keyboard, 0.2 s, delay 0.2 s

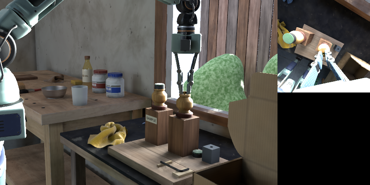R 160 201 1133, 0 100 0, 98 0 -22, 12. Base. Camera 1260, 0 19 98, 100 -1 0

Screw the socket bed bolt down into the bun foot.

> q26 z15
